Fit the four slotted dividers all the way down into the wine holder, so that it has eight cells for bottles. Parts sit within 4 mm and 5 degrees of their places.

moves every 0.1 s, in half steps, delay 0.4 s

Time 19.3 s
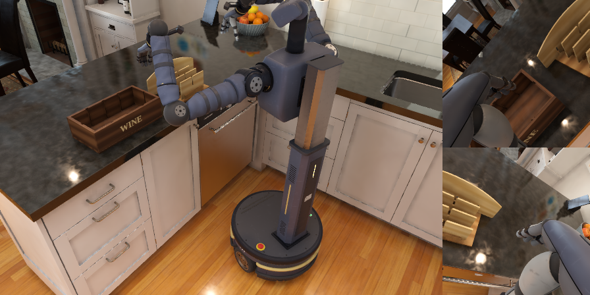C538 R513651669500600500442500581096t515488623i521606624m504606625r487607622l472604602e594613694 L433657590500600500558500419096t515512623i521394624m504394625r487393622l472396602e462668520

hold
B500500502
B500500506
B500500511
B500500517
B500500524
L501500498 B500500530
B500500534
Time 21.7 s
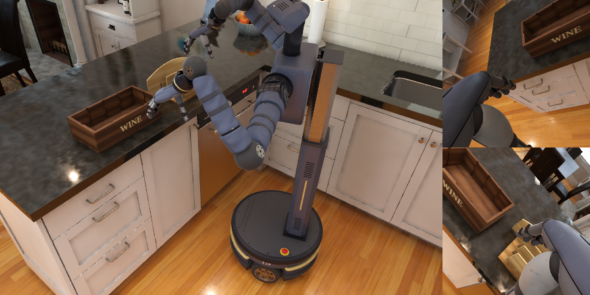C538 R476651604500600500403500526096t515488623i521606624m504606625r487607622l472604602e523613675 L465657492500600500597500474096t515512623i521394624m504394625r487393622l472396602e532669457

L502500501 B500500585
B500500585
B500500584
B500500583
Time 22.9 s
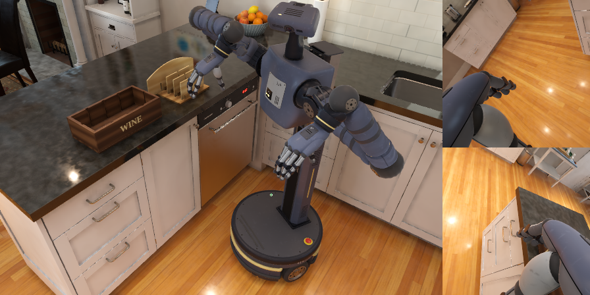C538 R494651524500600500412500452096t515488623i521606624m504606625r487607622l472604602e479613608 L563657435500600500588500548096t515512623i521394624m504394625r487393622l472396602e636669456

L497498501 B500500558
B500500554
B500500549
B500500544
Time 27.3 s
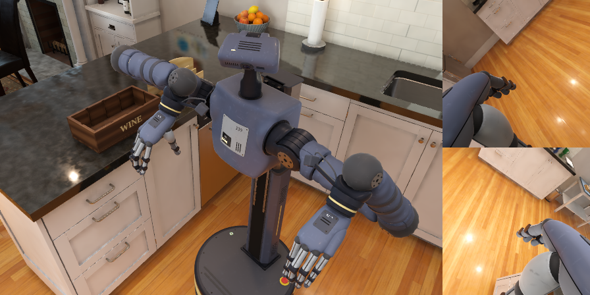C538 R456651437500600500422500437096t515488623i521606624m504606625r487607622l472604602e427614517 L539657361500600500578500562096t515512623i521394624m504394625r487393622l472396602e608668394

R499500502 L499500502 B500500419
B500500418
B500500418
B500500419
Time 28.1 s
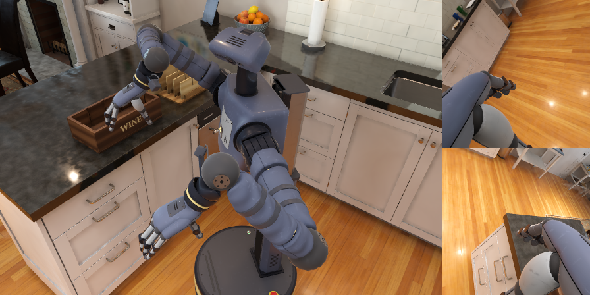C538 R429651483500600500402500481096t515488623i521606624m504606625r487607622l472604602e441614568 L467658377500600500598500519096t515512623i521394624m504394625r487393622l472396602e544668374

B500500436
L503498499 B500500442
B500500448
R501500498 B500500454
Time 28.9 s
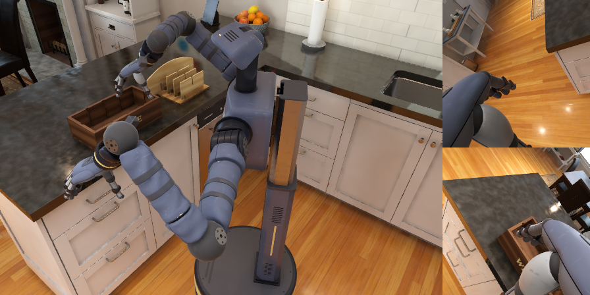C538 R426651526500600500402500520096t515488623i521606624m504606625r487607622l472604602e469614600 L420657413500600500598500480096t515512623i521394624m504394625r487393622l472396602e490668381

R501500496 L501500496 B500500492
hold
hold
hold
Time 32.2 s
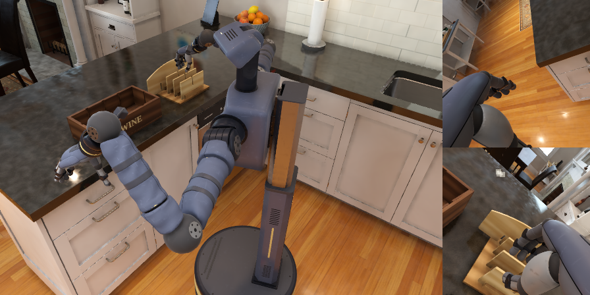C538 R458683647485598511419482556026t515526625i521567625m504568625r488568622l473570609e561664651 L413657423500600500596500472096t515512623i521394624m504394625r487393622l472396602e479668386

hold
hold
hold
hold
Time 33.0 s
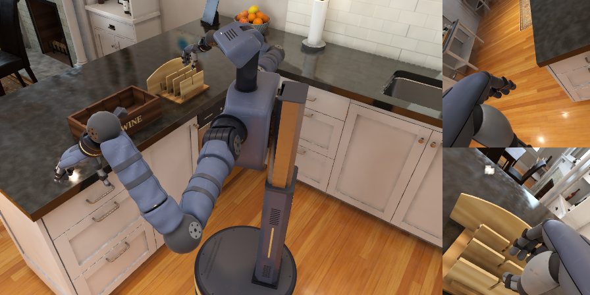C538 R462687662483598513423479560026t515526625i521567625m504568625r488568622l473570609e567667648 L413657422500600500596500472096t515512623i521394624m504394625r487393622l472396602e479668386

R501564498
R500558500
R500548500
R500538500
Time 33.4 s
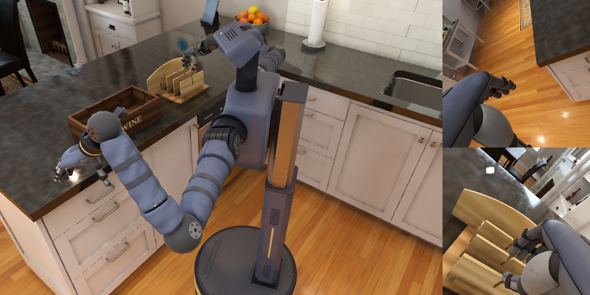C538 R462695662484598513423479560026t515526625i521567625m504568625r488568622l473570609e568668648 L413657422500600500596500472096t515512623i521394624m504394625r487393622l472396602e479668386

R500530500
R500516500
hold
hold
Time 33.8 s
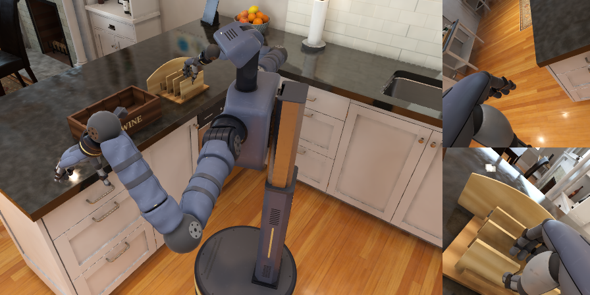C538 R462706661484598513423479560026t515526625i521567625m504568625r488568622l473570609e570668647 L413657423500600500596500472096t515512623i521394624m504394625r487393622l472396602e479668386

hold
Rt501510500i501496500m500495501
Rt501513499i501490498
Rt501514498m500495501
Rt502515496i499491497m500494499
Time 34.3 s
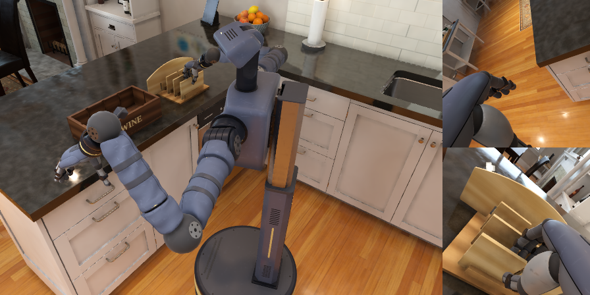C538 R462708661483598513423479560026t515526625i521567625m504568625r488568622l473570609e570667647 L413657423500600500596500472096t515512623i521394624m504394625r487393622l472396602e479668386

Rt502511497i499491496m500494499
Rt502515495
Rt502517494i499491496m500497499
R500500500t502518493m500496499
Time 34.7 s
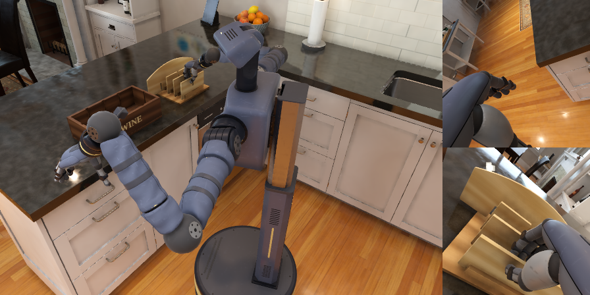C538 R462708661483598513423479560004t516540623i522558624m504561626r488568622l473570609e570667647 L413657423500600500596500472096t515512623i521394624m504394625r487393622l472396602e479668386

Rt501519492m500494498
Rm500492497
Rt501519491m500491496
hold
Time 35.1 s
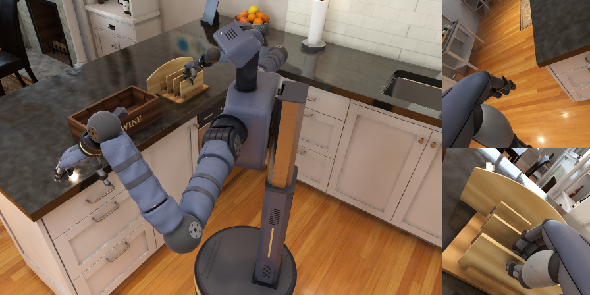C538 R462708661483598513423479560001t517543623i521559624m504559626r488568622l473570609e570667647 L413657423500600500596500472096t515512623i521394624m504394625r487393622l472396602e479668386

R502496501
R502472501
R498444499e495506502
R494418494500496500500
R488404487500494500500
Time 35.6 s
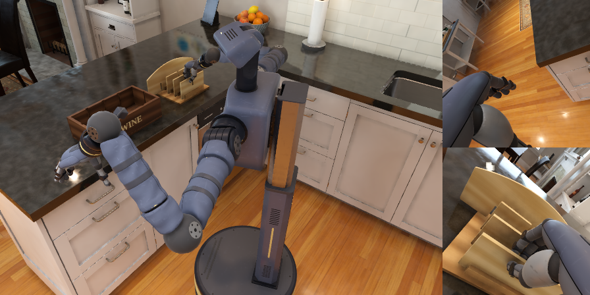C538 R462708662484598513423479560001t516544623i521559624m503559626r488568622l473570609e570667647 L413657423500600500596500472096t515512623i521394624m504394625r487393622l472396602e479668386

R473408473501486498500
R458420457503478499500
R442440443502472501500
R435460434502466501500
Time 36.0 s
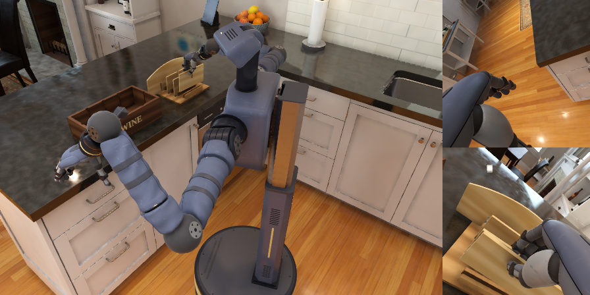C538 R461692660483598512421479558000t516544623i521560624m503559626r488568622l473570609e567667648 L413657423500600500596500472096t515512623i521394624m504394625r487393622l472396602e479668386

R430478428502464501500
R429490425502464501500
R430496428502464501500
R430498428502464501500
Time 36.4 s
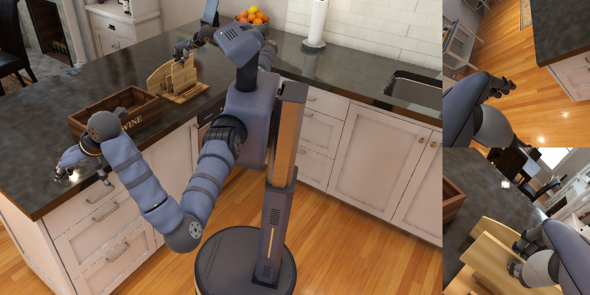C538 R449678648481598510411479540000t516544623i521560624m503559626r488568622l473570609e555661653 L413657423500600500596500472096t515512623i521394624m504394625r487393622l472396602e479668386

R430500428502464501500e432468501
R430500428502462501500e427470497
R430496428502464501500e424474494
R430500428502464501500
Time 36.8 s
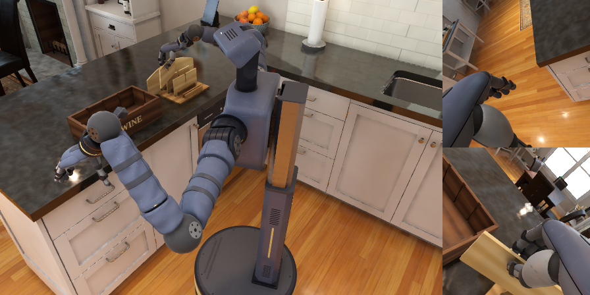C538 R433677632479598506403478514000t516544623i521560624m503559626r488568622l473570609e540655655 L413657423500600500596500472096t515512623i521394624m504394625r487393622l472396602e479668386

R430500428502464501500
R430498428502464501500
R430498428502464501500
R429498427501464503500e415490469
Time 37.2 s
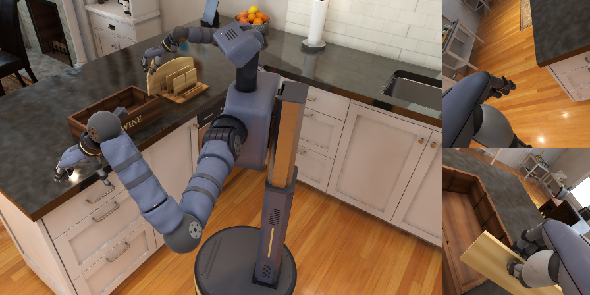C538 R418677616478598502403479486000t516544623i521560624m503559626r488568622l473570609e523649653 L413657423500600500596500472096t515512623i521394624m504394625r487393622l472396602e479668386

R429500427502464501500e414492462
R430498428502464501500e410498455
R430498428502464501500
R430498430501464503500
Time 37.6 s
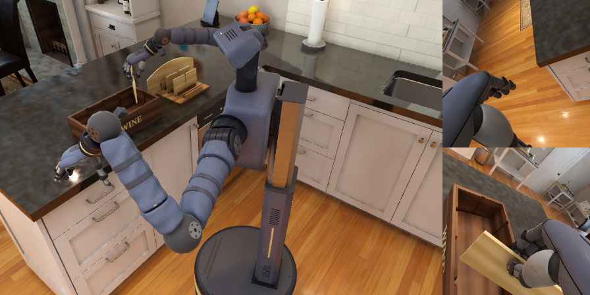C538 R402677599479598497411479459000t516544623i521560624m503559626r488568622l473570609e503647648 L413657423500600500596500472096t515512623i521394624m504394625r487393622l472396602e479668386

R430502430503464503500
R433504433504466501500
R448512445502472501500
R465516462502480501500
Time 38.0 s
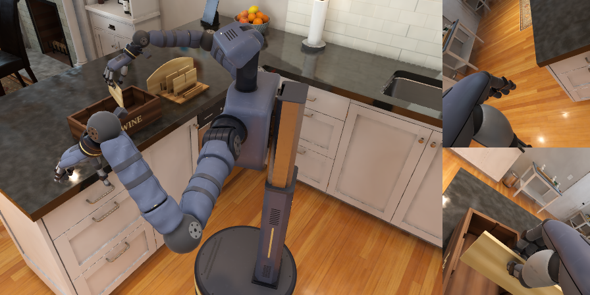C538 R386676583480598492426480436000t516544623i521560624m503559626r488568622l473570609e483648636 L413657423500600500596500472096t515512623i521394624m504394625r487393622l472396602e479668386

R483510483
R496504499499498502500e496494494
Re503494503
R503498503
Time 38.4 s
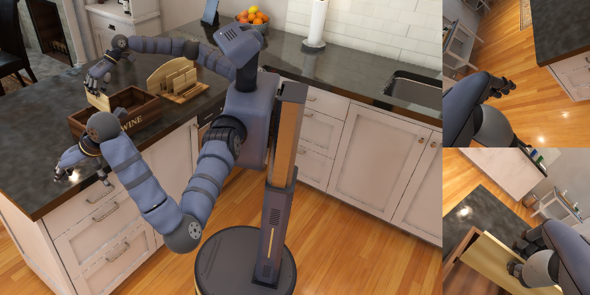C538 R375679571482598490441481421000t516544623i521560624m503559626r488568622l473570609e468652621 L413658422500600500596500472096t515512623i521394624m504394625r487393622l472396602e479668386

hold
hold
R500502500501498498500
R502504501503496499500
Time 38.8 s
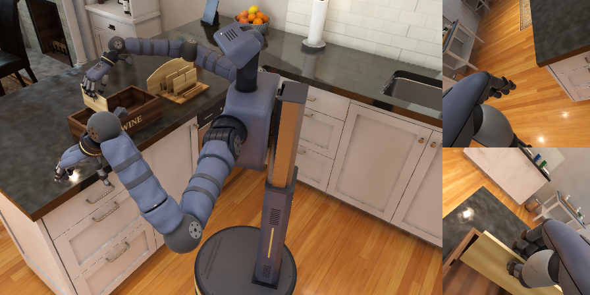C538 R374679570482598490442481421000t516544623i521560624m503559626r488568622l473570609e468651621 L413657423500600500596500472096t515512623i521394624m504394625r487393622l472396602e479668386

R502506501503496499500
R501506503501496498500
R501506503501496496500
R502506501503496497500
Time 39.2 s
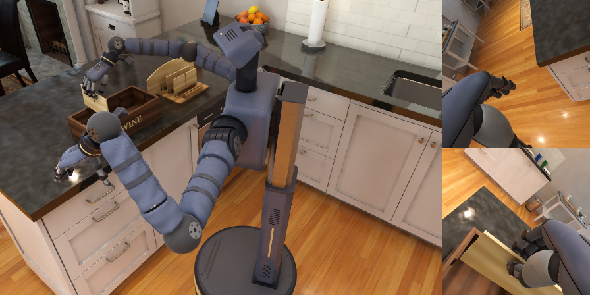C538 R374680570482598490443482420000t516544623i521560624m503559626r488568622l473570609e468652620 L413657423500600500596500472096t515512623i521394624m504394625r487393622l472396602e479668386

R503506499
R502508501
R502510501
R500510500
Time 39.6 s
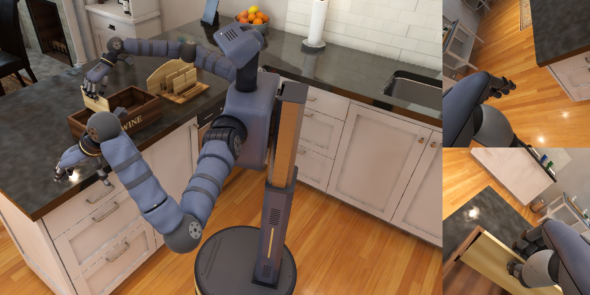C538 R374682571485598491445484418000t516544623i521560624m503559626r488568622l473570609e467652619 L413657423500600500596500472096t515512623i521394624m504394625r487393622l472396602e479668386

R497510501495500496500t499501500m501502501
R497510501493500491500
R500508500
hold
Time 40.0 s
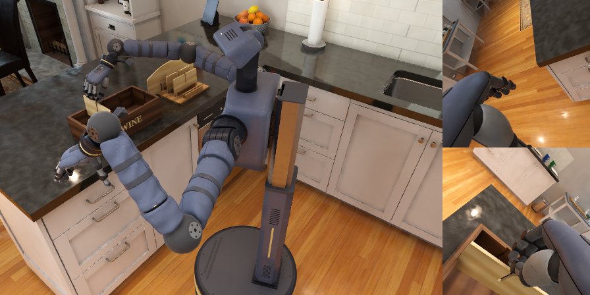C538 R375684571485598491445484418000t515550621i521558623m503553624r488568622l473570609e467653619 L413657423500600500596500472096t515512623i521394624m504394625r487393622l472396602e479668386

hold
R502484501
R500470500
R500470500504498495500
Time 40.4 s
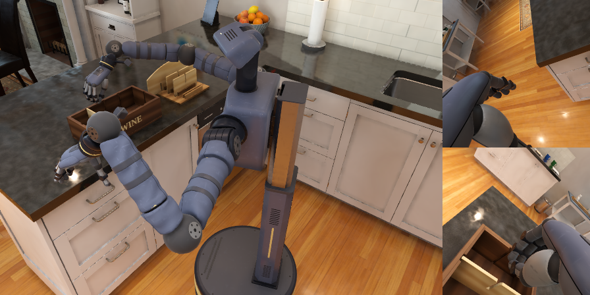C538 R375685570489599488445484418000t514546622i521556622m504557625r488568622l473570609e466655618 L413657422500600500596500472096t515512623i521394624m504394625r487393622l472396602e479668386

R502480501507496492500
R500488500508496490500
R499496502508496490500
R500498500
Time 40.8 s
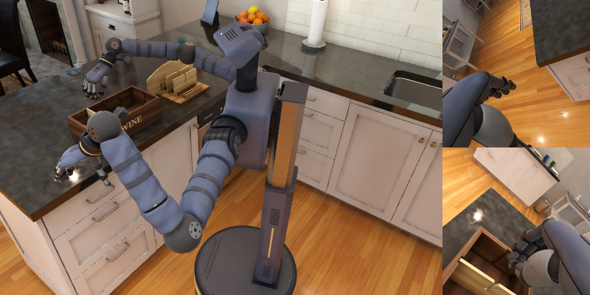C538 R375681571490599489445486418000t514546622i521555622m504557625r488568622l473570609e465652616 L413657423500600500596500472096t515512623i521394624m504394625r487393622l472396602e479668386

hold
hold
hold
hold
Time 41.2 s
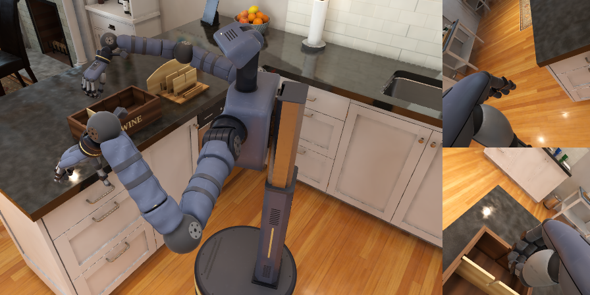C538 R375679571496600494447493416000t514546622i521555622m504557625r488568622l473570609e462649611 L413657422500600500596500472096t515512623i521394624m504394625r487393622l472396602e479668386

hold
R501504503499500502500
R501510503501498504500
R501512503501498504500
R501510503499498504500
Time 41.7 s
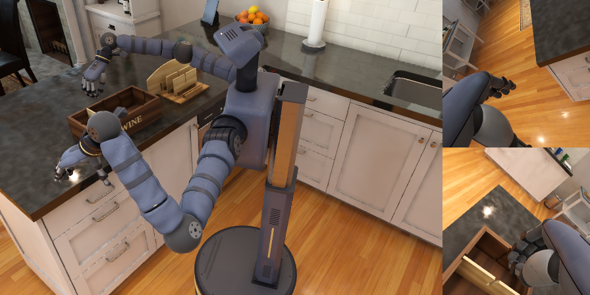C538 R375679571496600494447493416000t514546622i521555622m504557625r488568622l473570609e462649611 L413657423500600500596500472096t515512623i521394624m504394625r487393622l472396602e479668386

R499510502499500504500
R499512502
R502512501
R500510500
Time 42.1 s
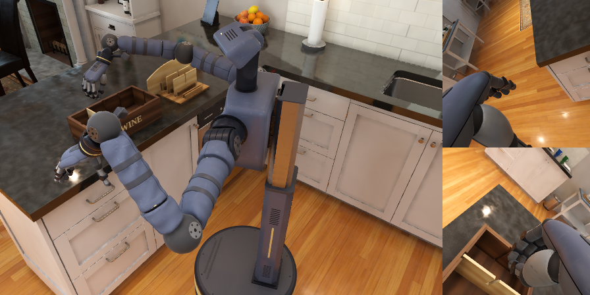C538 R375681571494600494448491415000t514546622i521555622m504557625r488568622l473570609e463651613 L413657423500600500596500472096t515512623i521394624m504394625r487393622l472396602e479668386

R500510500499500497500
R500508500496498494500
R500508500494498494500
R497510501
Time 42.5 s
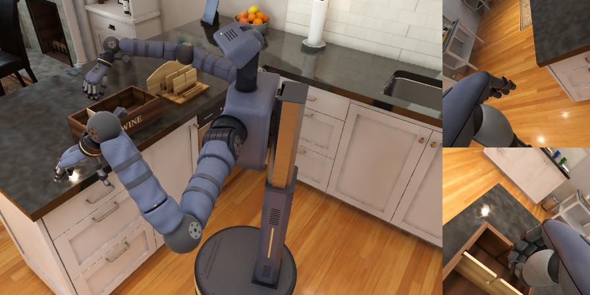C538 R375684572492599493448490415000t514546622i521555622m504557625r488568622l473570609e464653615 L413657422500600500596500472096t515512623i521394624m504394625r487393622l472396602e479668386

R497512501
R499510502
R499506502
hold
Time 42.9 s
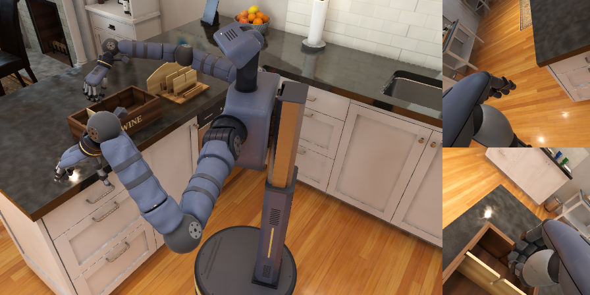C538 R375686572496599490448490415000t514546622i521555622m504557625r488568622l473570609e463654613 L413657422500600500596500472096t515512623i521394624m504394625r487393622l472396602e479668386

hold
R500484500
R502468501
R502462501502500501500
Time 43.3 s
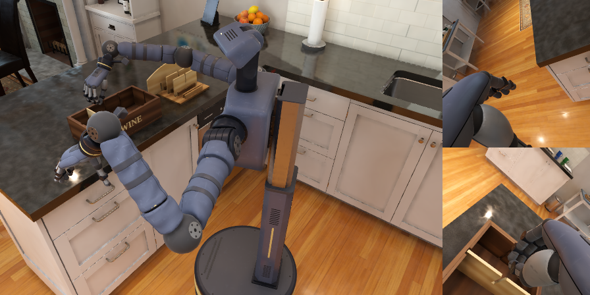C538 R374688572496599490448490415000t514546622i521555622m504557625r488568622l473570609e462655613 L413657423500600500596500472096t515512623i521394624m504394625r487393622l472396602e479668386

R504470501504502501500e504474501
R504484501508502503500
R506498502509500505500
R506504502507500505500
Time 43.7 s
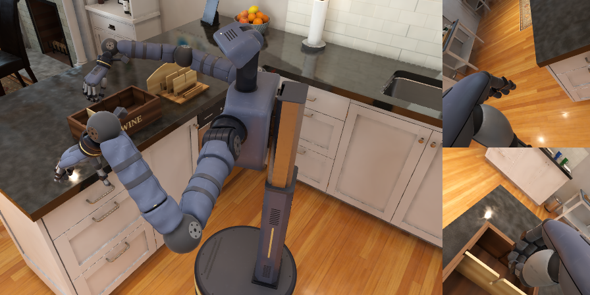C538 R375683572496599491448490415000t514546622i521555622m504557625r488568622l473570609e462652612 L413657423500600500596500472096t515512623i521394624m504394625r487393622l472396602e479668386

hold
R500500500500500500500
hold
hold
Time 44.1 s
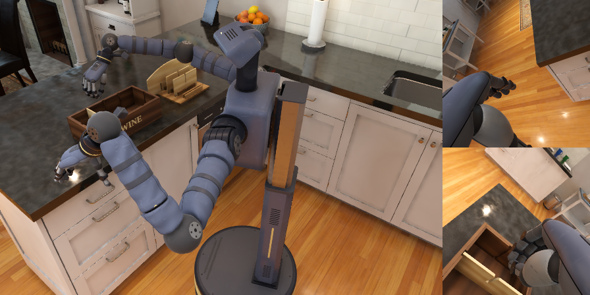C538 R375681572493600496448493415000t514546622i521555622m504557625r488568622l473570609e464649614 L413657422500600500596500472096t515512623i521394624m504394625r487393622l472396602e479668386

R500504500502498501500
R497508501
R496510501504498499500
R496510501
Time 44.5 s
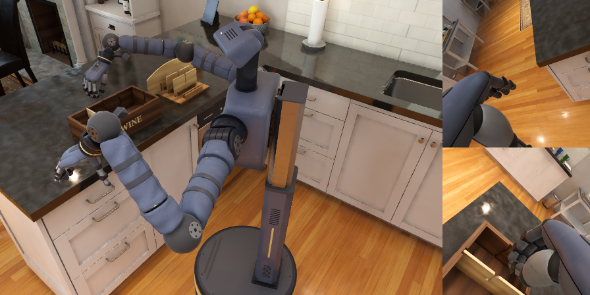C538 R375681572493600497448493415000t514546622i521555622m504557625r488568622l473570609e464649614 L413657422500600500596500472096t515512623i521394624m504394625r487393622l472396602e479668386

R498510499
R500512500
R502512501
R501510503497500497500
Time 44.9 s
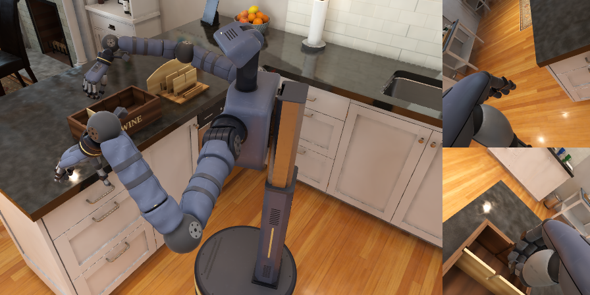C538 R375682573493600499449495414000t514546622i521555622m504557625r488568622l473570609e463650613 L413657423500600500596500472096t515512623i521394624m504394625r487393622l472396602e479668386

R499510502494500494500
R498510499494500494500
R498510499
R499510502
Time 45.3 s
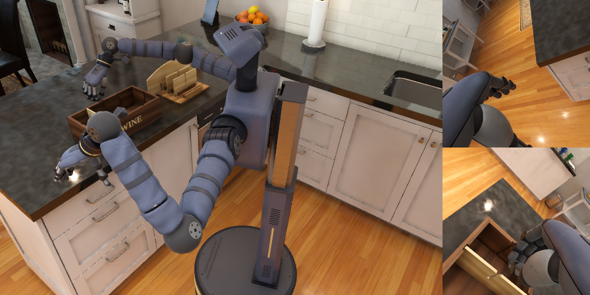C538 R375685572493600499449495414000t514546622i521555622m504557625r488568622l473570609e463651613 L413657423500600500596500472096t515512623i521394624m504394625r487393622l472396602e479668386

R499510504
hold
hold
hold
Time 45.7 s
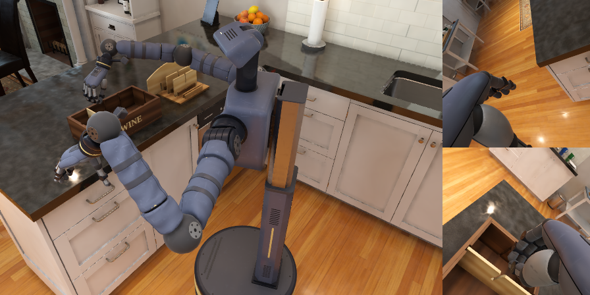C538 R374687572497600495449494414000t514546622i521555622m504557625r488568622l473570609e462653611 L413657422500600500596500472096t515512623i521394624m504394625r487393622l472396602e479668386

R502484501
R502468501
R502464501502500501500
R502468501503500503500
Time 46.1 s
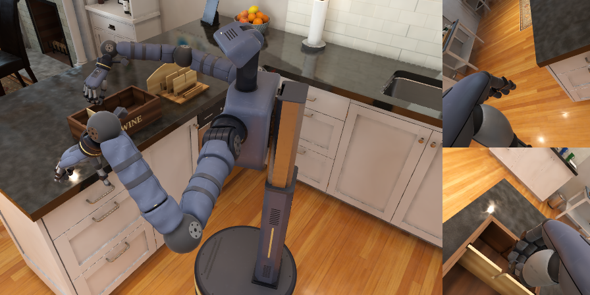C538 R374688573497600495449494414000t514546622i521555622m504557625r488568622l473570609e462654611 L413657423500600500596500472096t515512623i521394624m504394625r487393622l472396602e479668386

R503482503507500505500
R507498505508500507500
hold
hold
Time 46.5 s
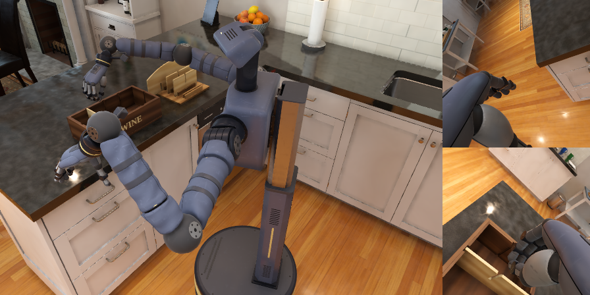C538 R374682573496600496449495414000t514546622i521555622m504557625r488568622l473570609e462650611 L413657422500600500596500472096t515512623i521394624m504394625r487393622l472396602e479668386

hold
hold
hold
R500504500503500499500
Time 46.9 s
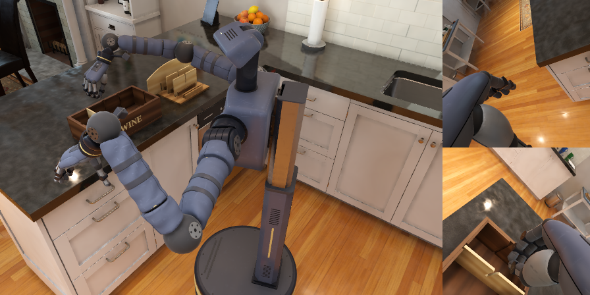C538 R375681574492600500449496414000t514546622i521555622m504557625r488568622l473570609e463650613 L413657423500600500596500472096t515512623i521394624m504394625r487393622l472396602e479668386

R500508500503498499500
R499508497503496499500
R499510497
R499510497
